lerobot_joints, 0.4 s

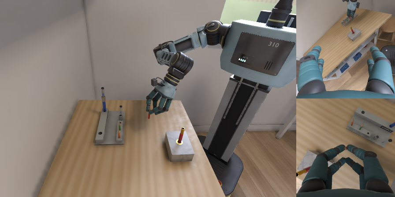R joints 47 46 -52 114 -142 93 -26, 534 -215 138, 48 -12 -87, -24 -97 0, 2, tips 19 -8 131, 19 10 131, -19 6 130, -19 -6 130. L joints 10 42 27 131 -85 96 -143, 407 237 320, 42 -70 -57, -88 -18 -43, 112, tips 19 66 131, 19 -66 131, -19 -66 131, -19 66 131. Torso joints 662. Base. Camera 957 97 551, -64 -52 -56, -67 74 8
{"right_j1.pos": 47.3, "right_j2.pos": 45.9, "right_j3.pos": -51.8, "right_j4.pos": 114.0, "right_j5.pos": -142.4, "right_j6.pos": 92.7, "right_j7.pos": -25.8, "right_grip.pos": 2, "right_thumb_x.pos": 18.8, "right_thumb_y.pos": -8.0, "right_thumb_z.pos": 130.7, "right_index_x.pos": 18.6, "right_index_y.pos": 10.2, "right_index_z.pos": 131.0, "right_middle_x.pos": -18.6, "right_middle_y.pos": 5.9, "right_middle_z.pos": 130.0, "right_ring_x.pos": -18.6, "right_ring_y.pos": -5.7, "right_ring_z.pos": 130.0, "left_j1.pos": 10.3, "left_j2.pos": 41.9, "left_j3.pos": 26.6, "left_j4.pos": 131.1, "left_j5.pos": -84.7, "left_j6.pos": 96.2, "left_j7.pos": -142.9, "left_grip.pos": 100, "left_thumb_x.pos": 18.6, "left_thumb_y.pos": 66.1, "left_thumb_z.pos": 131.0, "left_index_x.pos": 18.6, "left_index_y.pos": -66.2, "left_index_z.pos": 131.0, "left_middle_x.pos": -18.6, "left_middle_y.pos": -66.2, "left_middle_z.pos": 131.0, "left_ring_x.pos": -18.6, "left_ring_y.pos": 66.2, "left_ring_z.pos": 131.0, "t1.pos": 661.7, "forward.pos": 0.0, "left.pos": 0.0, "turn_left.pos": 0.0}

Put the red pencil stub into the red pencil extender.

{"right_j1.pos": 50.2, "right_j2.pos": 42.6, "right_j3.pos": -54.2, "right_j4.pos": 122.3, "right_j5.pos": -137.0, "right_j6.pos": 93.1, "right_j7.pos": -35.3, "right_grip.pos": 0, "right_thumb_x.pos": 18.8, "right_thumb_y.pos": -0.4, "right_thumb_z.pos": 127.5, "right_index_x.pos": 18.6, "right_index_y.pos": -2.5, "right_index_z.pos": 125.4, "right_middle_x.pos": -18.6, "right_middle_y.pos": -2.9, "right_middle_z.pos": 125.6, "right_ring_x.pos": -18.6, "right_ring_y.pos": 3.1, "right_ring_z.pos": 125.6, "left_j1.pos": 10.3, "left_j2.pos": 41.9, "left_j3.pos": 26.6, "left_j4.pos": 131.1, "left_j5.pos": -84.7, "left_j6.pos": 96.2, "left_j7.pos": -142.9, "left_grip.pos": 100, "left_thumb_x.pos": 18.6, "left_thumb_y.pos": 66.1, "left_thumb_z.pos": 131.0, "left_index_x.pos": 18.6, "left_index_y.pos": -66.2, "left_index_z.pos": 131.0, "left_middle_x.pos": -18.6, "left_middle_y.pos": -66.2, "left_middle_z.pos": 131.0, "left_ring_x.pos": -18.6, "left_ring_y.pos": 66.2, "left_ring_z.pos": 131.0, "t1.pos": 661.7, "forward.pos": 0.0, "left.pos": 0.0, "turn_left.pos": 0.0}
